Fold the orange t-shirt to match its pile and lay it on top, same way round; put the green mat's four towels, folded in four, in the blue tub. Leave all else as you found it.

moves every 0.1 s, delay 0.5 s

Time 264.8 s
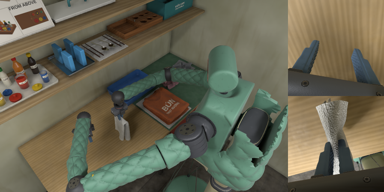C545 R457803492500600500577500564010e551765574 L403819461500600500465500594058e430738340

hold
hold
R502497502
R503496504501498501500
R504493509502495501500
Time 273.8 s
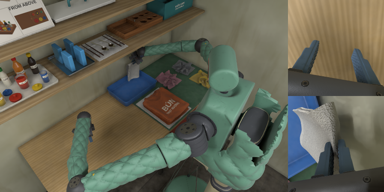C545 R473802661459582540442443558010e617725613 L403819462500600500465500594058e430738340

hold
hold
hold
hold
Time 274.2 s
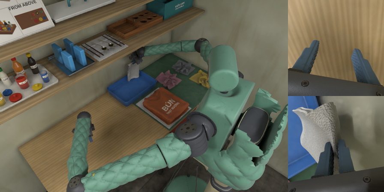C545 R473801660459582540442443558010e617725613 L403819462500600500465500594058e430738340

hold
hold
hold
hold
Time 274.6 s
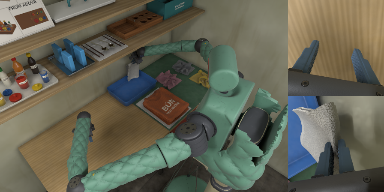C545 R473802660459582540442443558010e617725613 L403819462500600500465500594058e430738340

R500500500
R499502501
R497504503
R496507504
R495511504
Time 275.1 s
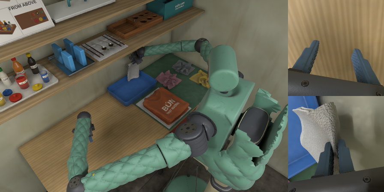C545 R473802660459582540442443558010e617725613 L403819462500600500465500594058e430738340

R495514504
R497516503e479508496
R500518501
R504518496
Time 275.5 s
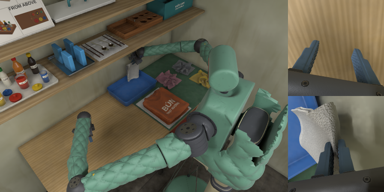C545 R472803662459582540442443558010e616726612 L404819462500600500465500594058e430738340

R509520491
R512519488
R515520486500500499500
R517519485499500498500
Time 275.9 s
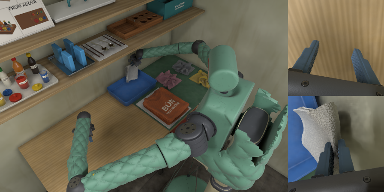C545 R470812664459582540442443558010e611729612 L403819462500600500465501594058e430739340

R518518483497499497500
R519519482497499497500
R520519480497500497500
R522521479496500495500e500507498
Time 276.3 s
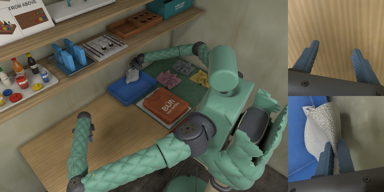C545 R473820660460582540442443558010e613732611 L404819462500600500465500594058e430739340

R522522479494499494500e498506498
R522522479494499493500e496506498
R523524478494500493500e495508498
R521523479494500493500e494510497
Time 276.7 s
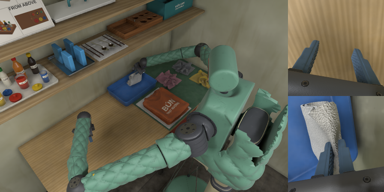C545 R481828653462585537440447560010e618735611 L403819462500600500465500594058e430739340

R520523481493500493500e493510497
R517519484494500494500e493509497
R514516487495500495500e490507498
R511513489496500496500e489506498
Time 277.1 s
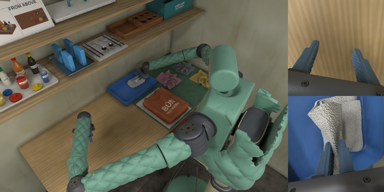C545 R490839644470590531435457563010e622737611 L404819462500600500465500594058e430738340

R508509491497500497500e491508497
R506505494498500497500e491507497
R504503496
R503501498499500499500
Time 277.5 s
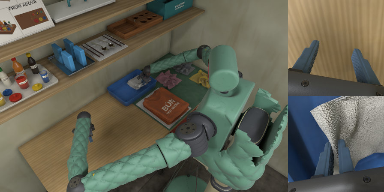C545 R498849636478595522432469567010e623739610 L404819462500600500465500594058e430738340

hold
hold
hold
R501495499502500502500
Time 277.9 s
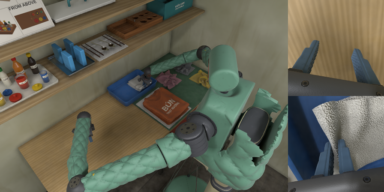C545 R500853633482596519431474568010e623740610 L404819462500600500465500594058e430738340

R501492499504501505500
R501489499507501508500
R502488499510500510500
R502488498512500512500
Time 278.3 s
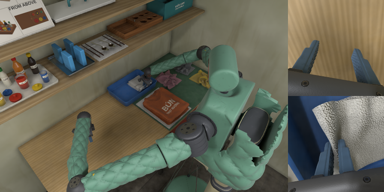C545 R501853633482597518431474568010e623740610 L403819462500600500465500594058e430738340

R502489498512500513500
R502492498509500511500
R501495498507500508500
R500497499504500504500
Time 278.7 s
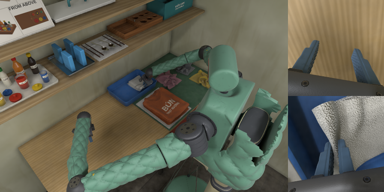C545 R501849633473592528435461565010e629740610 L403819462500600500465500594058e430738340

hold
hold
R501498499
R501498499501500501500
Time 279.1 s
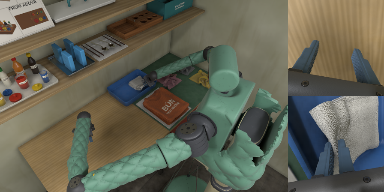C545 R501846632460582540442443558009e636742609 L404819462500600500465500594058e430738340

hold
R501498499
hold
hold
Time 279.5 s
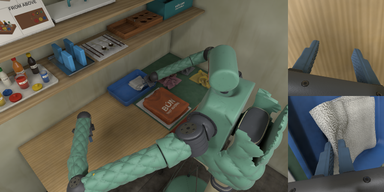C545 R501846632459581541443442558009e637743609 L403819462500600499465501594058e430738340

R500498500500500500504
R499498501500500500510
R499498501500500500505
R498497501500500500507
R499496501
